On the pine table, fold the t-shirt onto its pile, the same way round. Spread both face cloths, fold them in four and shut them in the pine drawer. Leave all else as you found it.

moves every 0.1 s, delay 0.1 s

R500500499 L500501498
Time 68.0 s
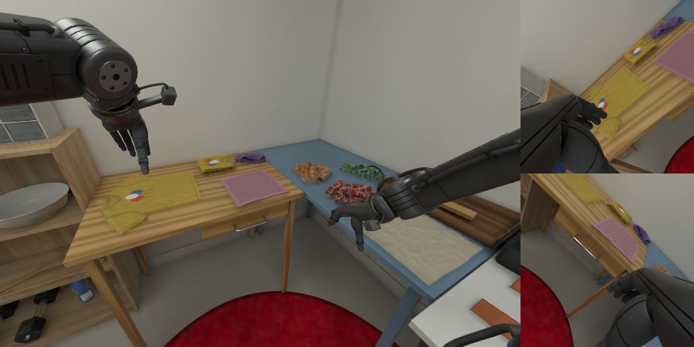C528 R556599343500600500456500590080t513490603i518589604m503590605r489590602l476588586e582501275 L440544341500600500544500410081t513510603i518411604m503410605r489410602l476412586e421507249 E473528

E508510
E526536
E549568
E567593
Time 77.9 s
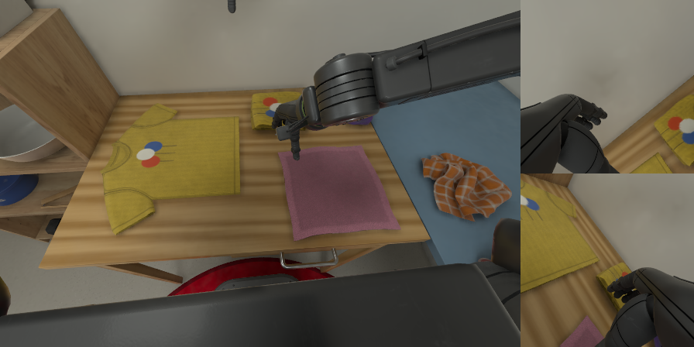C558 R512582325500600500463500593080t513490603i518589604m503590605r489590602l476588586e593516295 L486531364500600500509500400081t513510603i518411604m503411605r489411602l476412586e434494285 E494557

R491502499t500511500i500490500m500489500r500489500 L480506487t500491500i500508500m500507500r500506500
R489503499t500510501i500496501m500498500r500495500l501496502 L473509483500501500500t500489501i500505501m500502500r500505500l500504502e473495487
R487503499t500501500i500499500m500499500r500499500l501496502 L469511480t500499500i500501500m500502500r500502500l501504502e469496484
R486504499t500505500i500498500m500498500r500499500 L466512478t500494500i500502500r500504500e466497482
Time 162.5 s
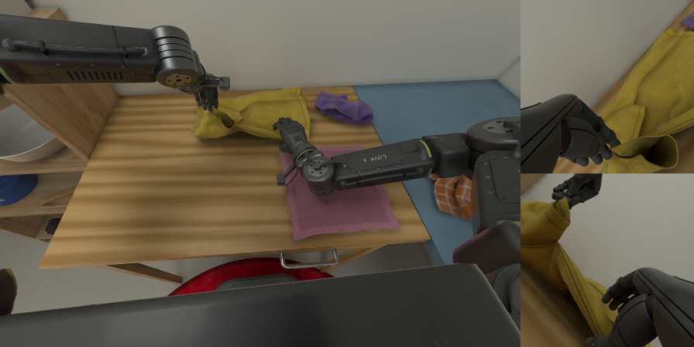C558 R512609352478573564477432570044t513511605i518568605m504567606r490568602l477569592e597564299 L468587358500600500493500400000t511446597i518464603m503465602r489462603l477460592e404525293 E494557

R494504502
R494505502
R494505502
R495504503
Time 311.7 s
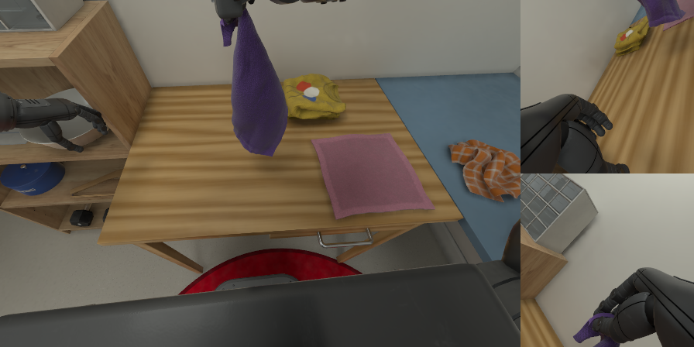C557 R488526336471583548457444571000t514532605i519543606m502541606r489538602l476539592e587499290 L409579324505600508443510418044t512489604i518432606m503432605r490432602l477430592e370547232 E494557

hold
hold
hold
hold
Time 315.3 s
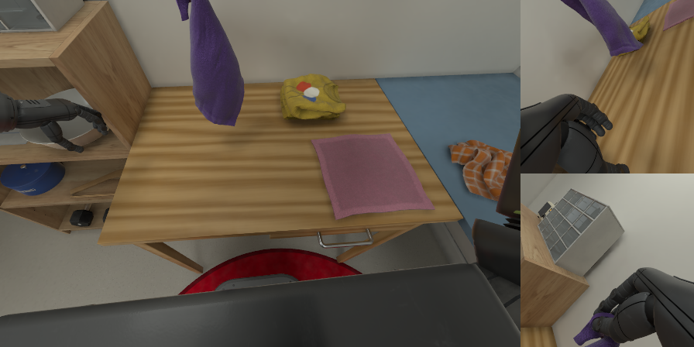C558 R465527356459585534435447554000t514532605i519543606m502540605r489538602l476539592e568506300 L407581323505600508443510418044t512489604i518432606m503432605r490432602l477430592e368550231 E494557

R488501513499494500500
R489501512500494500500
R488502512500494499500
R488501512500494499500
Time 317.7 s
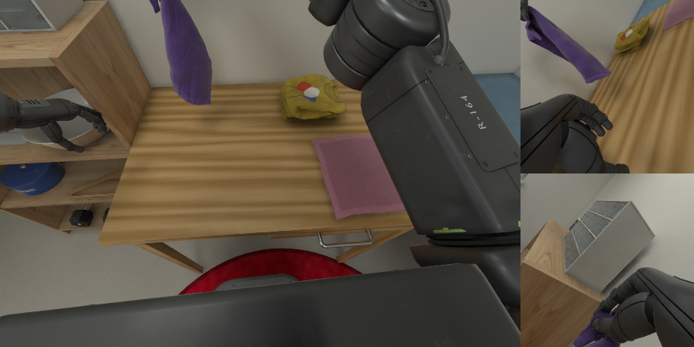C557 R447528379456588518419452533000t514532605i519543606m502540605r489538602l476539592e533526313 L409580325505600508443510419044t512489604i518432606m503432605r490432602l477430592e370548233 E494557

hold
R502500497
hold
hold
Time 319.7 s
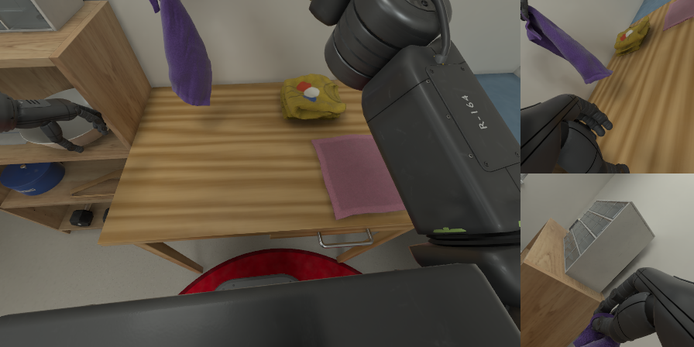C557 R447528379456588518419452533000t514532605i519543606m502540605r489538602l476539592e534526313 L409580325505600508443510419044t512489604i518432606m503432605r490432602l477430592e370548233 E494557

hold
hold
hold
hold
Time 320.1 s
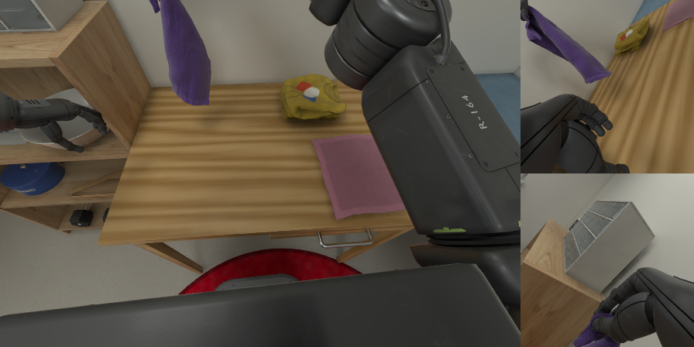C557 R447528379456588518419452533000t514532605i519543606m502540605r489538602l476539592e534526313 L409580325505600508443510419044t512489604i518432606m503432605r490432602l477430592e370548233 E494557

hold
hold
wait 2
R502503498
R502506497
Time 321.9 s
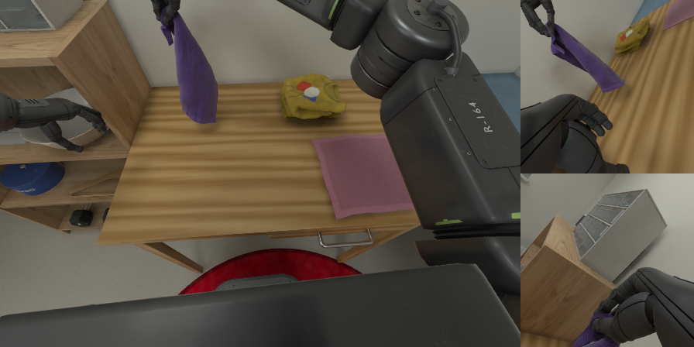C557 R448544376455588517418452531000t514533605i519543606m502540605r489538602l476539592e545534318 L409581323505600508444510418044t512489604i518432606m503432605r490432602l477430592e371549230 E494557

R510517491
R511516490
R512516489500501500500
R512515488
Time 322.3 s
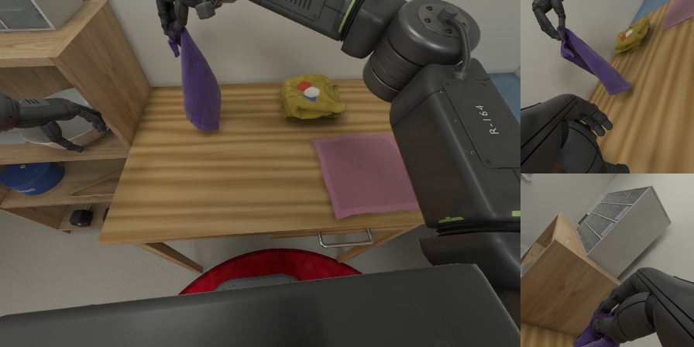C557 R451551373455588517418452531000t514533605i519543606m502540605r489538602l476539592e551536318 L409581323505600508444510418044t512489604i518432606m503432605r490432602l477430592e371549230 E494557

R513515487500501500500
R514515486500501500500
R515515486e519492497
R515515486500501500500e520493496
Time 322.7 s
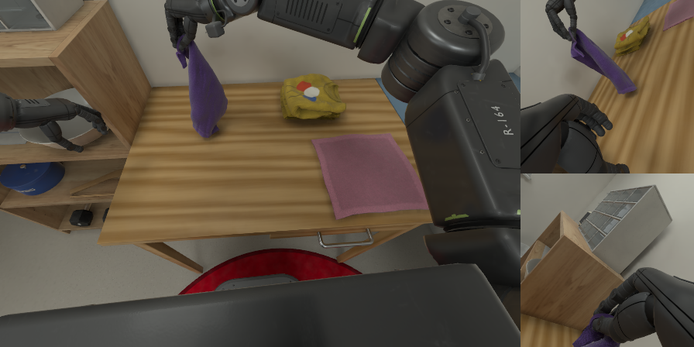C557 R456554370456588518419452533000t514532605i519543606m502540605r489538602l476539592e558534317 L409579323505600508443510418044t512489604i518432606m503432605r490432602l477430592e370547232 E494557

R515514486
R515514486499501500500
R515514487
R515515487500502499500
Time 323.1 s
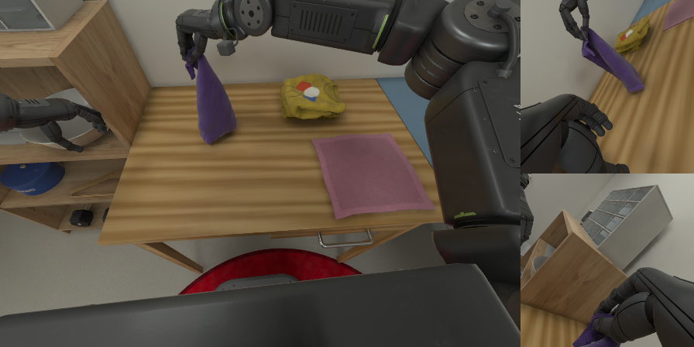C557 R460558366456588519419452534000t514532605i519543606m502540605r489538602l476539592e565532316 L409579324505600508443510418044t512489604i518432606m503432605r490432602l477430592e370547232 E494557

R514515486
R514515486500501500500
R513515487
R513515488500501500500e511492495
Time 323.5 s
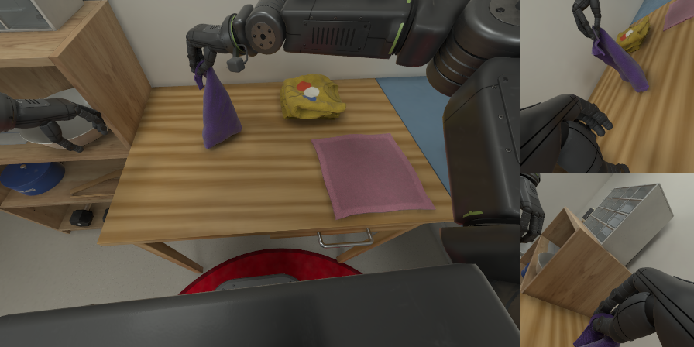C557 R464563362456588520420452535000t514532605i519543606m502540605r489538602l476539592e570530315 L409579323505600508443510418044t512489604i518432606m503432605r490432602l477430592e370547232 E494557

R513515488500501500500e510492495
R513515487
R513516487
R512516487500501501500
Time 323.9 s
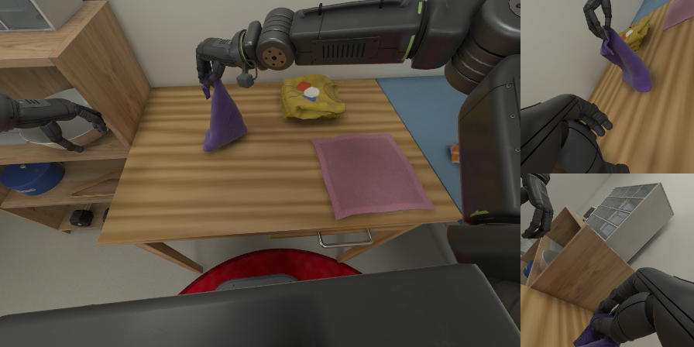C557 R469568359456588520420452536000t514532605i519543606m502540605r489538602l476539592e574528313 L409579324505600508443510418044t512489604i518432606m503432605r490432602l477430592e370547232 E494557

R513517487
R513516487
R513516488
R513516488501501501500
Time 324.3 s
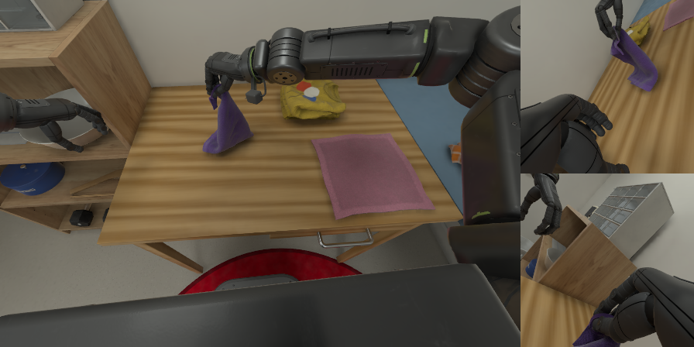C557 R472573355456587521421451537000t514532605i519543606m502540605r489538602l476539592e580534313 L409579324505600508443510418044t512489604i518432606m503432605r490432602l477430592e370547232 E494557

R512516488
R513516488
R513516488500500501500
R513516488500500501500
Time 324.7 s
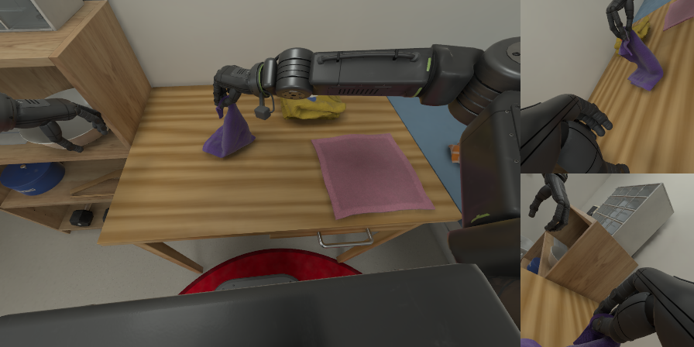C557 R476578352455587522422450537000t514532605i519543606m502540605r489538602l476539592e585542311 L409579324505600508443510418044t512489604i518432606m503432605r490432602l477430592e370547232 E494557

R513516488500501501500
R513515488
R513515488501501501500
R513515488501501501500
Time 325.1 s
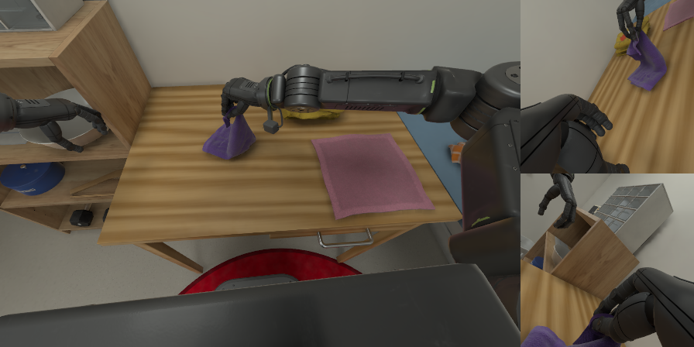C557 R480583348455586522422450538000t514532605i519543606m502540605r489538602l476539592e590548309 L409579324505600508443510418044t512489604i518432606m503432605r490432602l477430592e370547232 E494557

R513515487
R514515488500501501500
R514515488500501501500
R514515488
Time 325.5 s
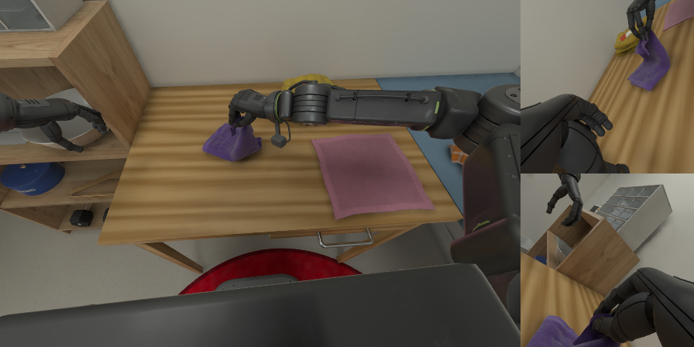C557 R484587345454586523423449538000t514532605i519543606m502540605r489538602l476539592e594554306 L409579324505600508443510418044t512489604i518432606m503432605r490432602l477430592e370547232 E494557

R513514488501501501500
R513514487501501501500
R513514487501502501500
R514515487500502501500
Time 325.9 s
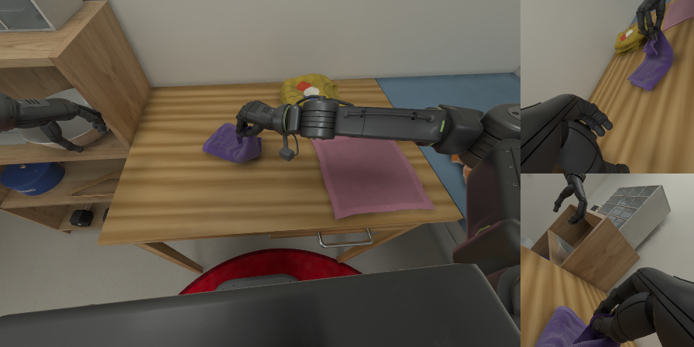C557 R489592341453585525424447539000t514532605i519543606m502540605r489538602l476539592e599560302 L409579324505600508443510418044t512489604i518432606m503432605r490432602l477430592e370547232 E494557

R514515488500502501500
R514514488500502501500
R514514487
R514514487501502501500
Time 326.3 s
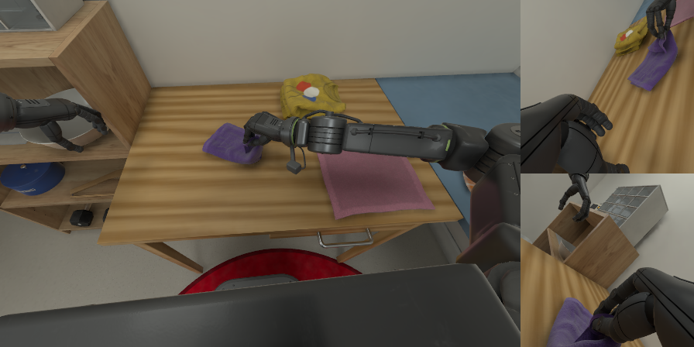C557 R493596337453584526426447541000t514532605i519543606m502540605r489538602l476539592e603565298 L409579324505600508443510418044t512489604i518432606m503432605r490432602l477430592e370547232 E494557

R514514487501502501500
R514514487501502501500
R514514487500502501500
R514513487500502501500
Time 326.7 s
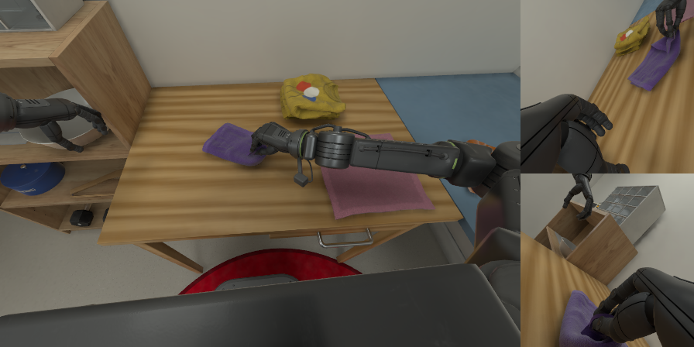C557 R497600333453584528427445542000t514532605i519543606m502540605r489538602l476539592e607569292 L409579324505600508443510418044t512489604i518432606m503432605r490432602l477430592e370547232 E494557

R514513487501502501500
R513513487501502501500
R512512488501502501500
R511511490500502501500
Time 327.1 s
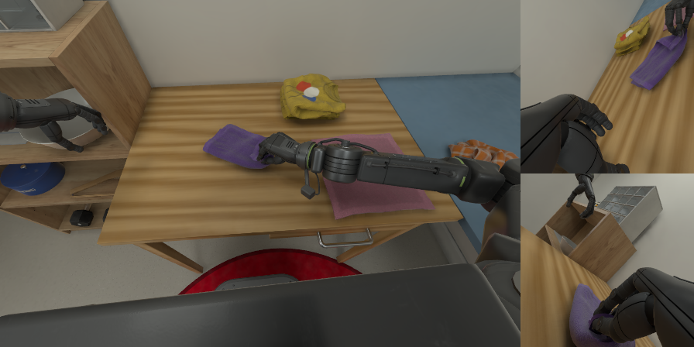C557 R502604329453583529429444543000t514532605i519543606m502540605r489538602l476539592e611573286 L409579324505600508443510418044t512489604i518432606m503432605r490432602l477430592e370547232 E494557

R509509492
R507507494
R504504496500501500500
hold
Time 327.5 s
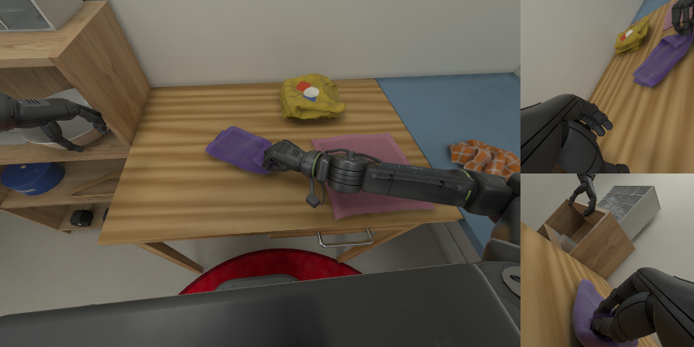C557 R505607327452583530430444544000t514532605i519543606m502541605r489538602l476539592e613575282 L409579324505600508443510418044t512489604i518432606m503432605r490432602l477430592e370547232 E494557

hold
R501501499
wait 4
R500501500
hold
hold
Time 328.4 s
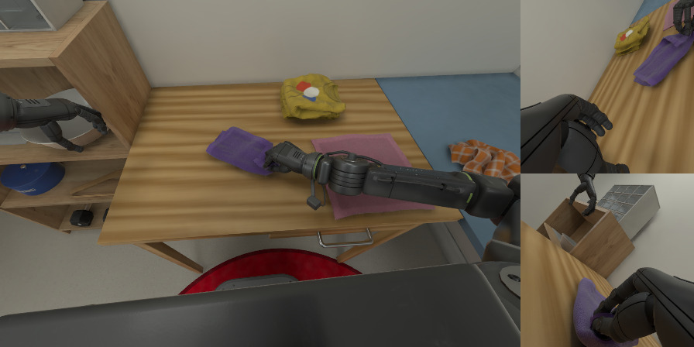C557 R505608327453583531431444545000t514532605i519543606m502541605r489538602l476539592e613575281 L409579324505600508443510418044t512489604i518432606m503432605r490432602l477430592e370547232 E494557

R500501500
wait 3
R500499499 Lt501497500i500501500r500502500l500502500
R499496500500499500500 L502500498501501500500t501490499i500505499m500502500
R498493500 L503500497t500497500i500501500m500501500
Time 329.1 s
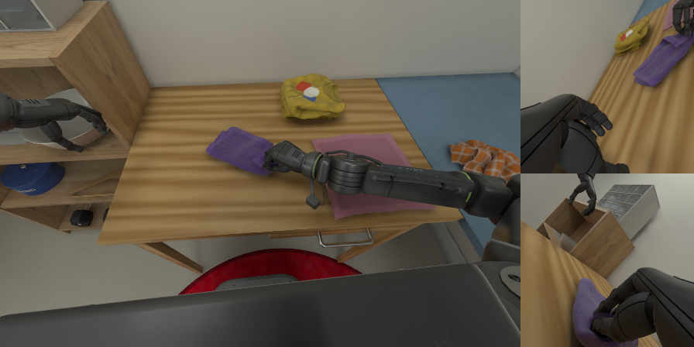C557 R505608327453583530431444545000t514532605i519543606m502541605r489538602l476539592e613575281 L409579324505600508443510418043t512488604i518432606m503432605r490433602l477431592e370547232 E494557

R497490501500498500500 L504500496501502499500t501490499i500505500m500503500
R496487501500497500500 L504501495502502499500t500504500i500499500m500501500
R496483502501496500500 L505501494502503498500
R495481502501496501500 L505501494502503498500
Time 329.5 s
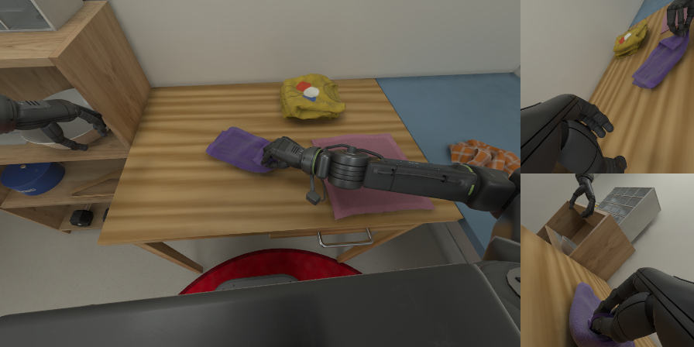C557 R504604327452583529429444543000t514532605i519543606m502541605r489538602l476539592e612573283 L410579323506599510442512420034t513482604i518436605m504434605r490434602l477432592e370548231 E494557

R495481502500496501500e499479512 L505500494502503498500
R495481502500496501500e498478512 L506500494502503498500
R495481502500496500500e498477512 L506500494503503498500
R496481503500496500500e498479510 L506501494503504498500
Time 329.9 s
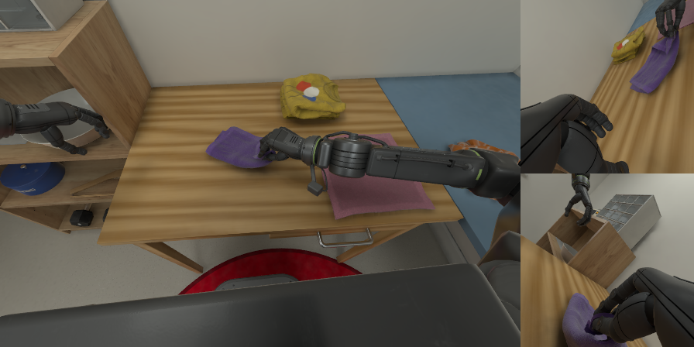C557 R502597328450582527428443540000t514532605i519543606m502540605r489538602l476539592e612567287 L412578321509599512439515422039t513486604i518434605m504434605r490434602l477432592e370549229 E494557

R496481502500496500500 L506501494
R496481502500495500500 L506501494502503498500
R496480502500495500500 L506501494502503498500
R496481502500495500500 L506501494503504498500
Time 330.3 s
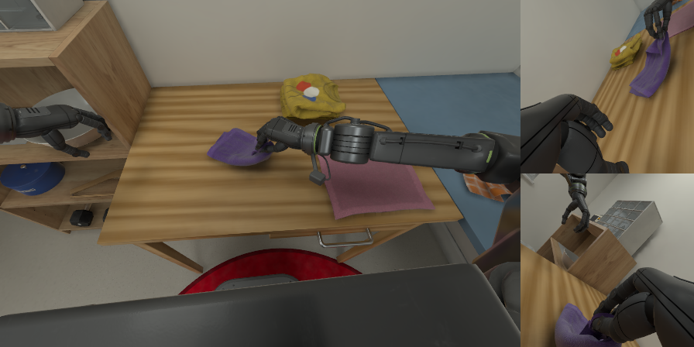C557 R500591329449582525426443536000t514532605i519543606m502540605r489538602l476539592e611561290 L414579320511598514437518425040t513486604i518434605m504434605r490434602l477432592e370550227 E494557

R496481502500495500500 L506500494503503498500
R496481501500495500500 L506500494503503498500
R496480501500495500500 L507500494502503497500
R497480501500495500500 L507501493502503497500
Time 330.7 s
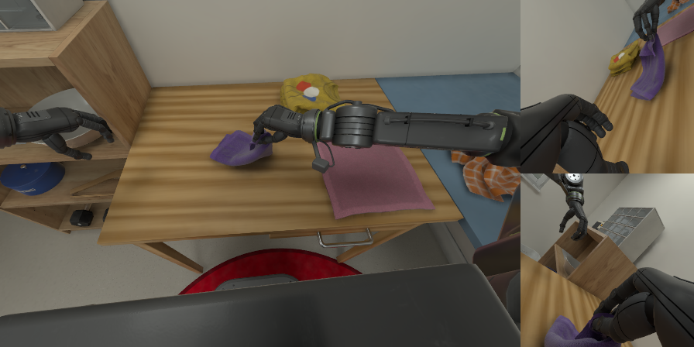C557 R499584330448583522424444532000t514533605i519543606m502540605r489538602l476539592e610553292 L416579318514598517435522428040t513486604i518434605m504434605r490434602l477432592e371552225 E494557

R497481501500495500500 L507501494502503497500
R497481500500495500500 L507501494503503498500
R497481500500495500500 L507501494503503498500
R497480499500494500500 L507501494503503498500
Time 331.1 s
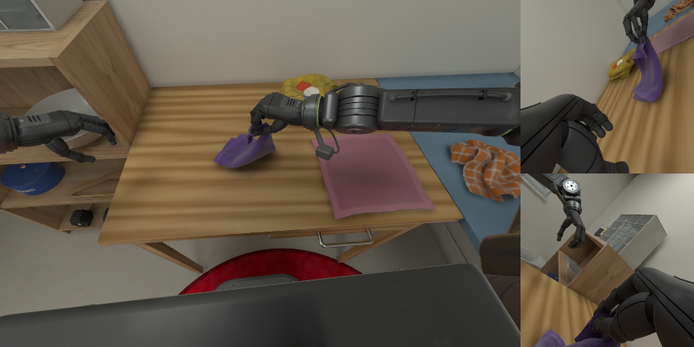C557 R497578330447583518422444527000t514533605i519543606m502540605r489538602l476539592e609543294 L418579316518597519433526431040t513486604i518434605m504434605r490434602l477432592e371553224 E494557

R498480500500494500500 L507501494502503497500
R498480500501495500500 L507501494502503497500
R499481500501495500500 L506501494502503497500
R499481500500495500500 L507501494503503497500
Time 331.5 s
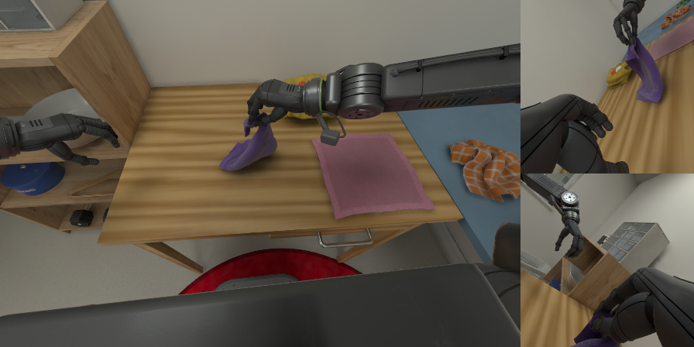C557 R496571331445582515421443522000t514533605i519543606m502540605r489538602l476539592e604526294 L420579315521596521431530434040t513487604i518434605m504434605r490434602l477432592e371554222 E494557

R499480499500494500500e479454491 L507501494503503497500
R499480499500494499500e482463491 L507501494503503497500
R499481499500493499500e486471492 L507502495503503497500
R500481499500493500500e488476492 L508502495503503497500
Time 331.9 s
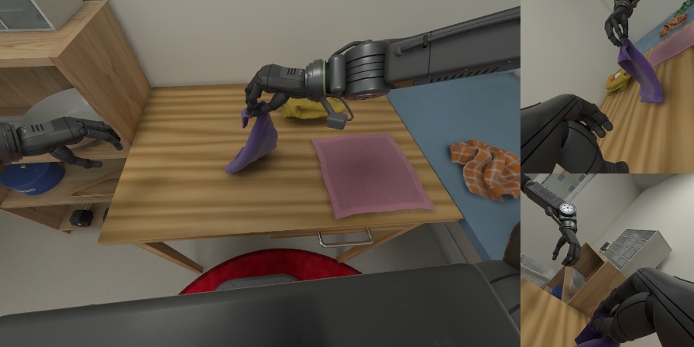C557 R496564331445582512419443517000t514533605i519543606m502540605r489538602l476539592e598512292 L422579313525594523430534437040t513487604i518434605m504434605r490434602l477432592e371555220 E494557

R499481499500493500500e489481493 L508503495503503497500
R499481499500493500500e491484494 L508503494502503497500
R499480499500493500500e493487495 L508503494502503497500
R499480499500493500500e494489496 L508502494503503497500
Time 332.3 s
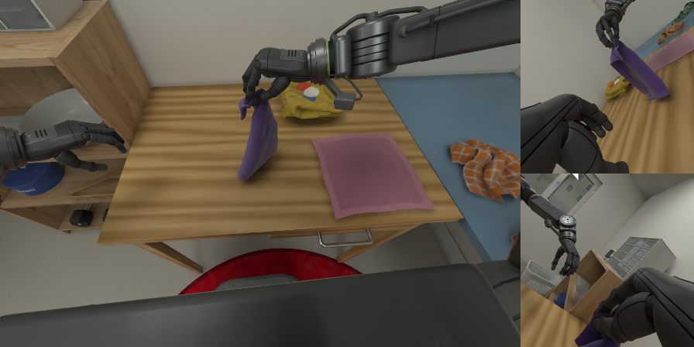C557 R495558331444583508418443511000t514533605i519543606m502540605r489538602l476539592e595505289 L424580312529593525429538440040t513487604i518434605m504434605r490434602l477432592e372556219 E494557

R499480499500493500500e495492497 L509503495503503497500
R499480499500493500500e496494498 L509503495503503497500
R500481499500493500500e497496499 L508504495503503496500
R500481500500492500500e497497500 L508504495503503496500
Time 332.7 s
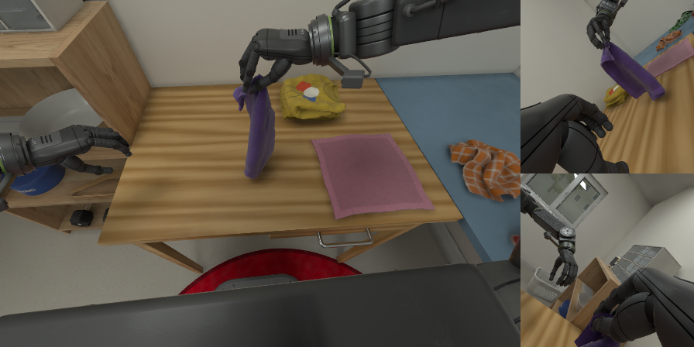C557 R495552330444583503418444505000t514533605i519543606m502540605r489538602l476539592e593503289 L427580310533591526429542444040t513487604i518434605m504434605r490434602l477432592e372558218 E494557

R500480500500492501500e497499501 L508504494502503496500
R500480500500492501500e497500502 L509504494502503496500
R500480499500492500500e498502503 L509504495503503496500
R500480499500492500500e498503504 L509504495503503496500
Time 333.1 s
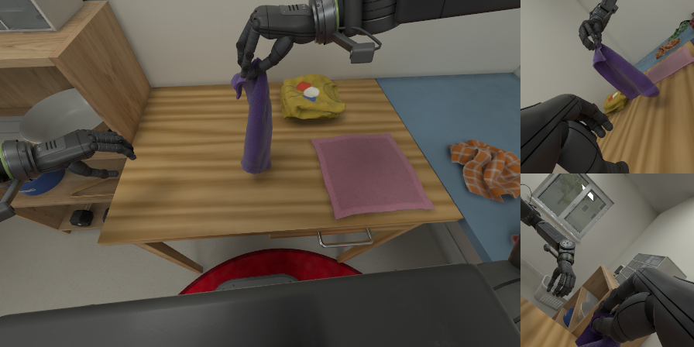C557 R495544330443582498418443496000t514533605i519543606m502540605r489538602l476539592e593502289 L430582309538588528429547448040t513487604i518434605m504434605r490434602l477432592e373559216 E494557

R500480499500492500500e498504505 L509504495503503496500
R500480500500492500500e497504506 L509505495503503496500
R500481500500492500500e497505507 L509505495503503496500e500498499
R500483500500492500500e496504507 L508505495502503497500
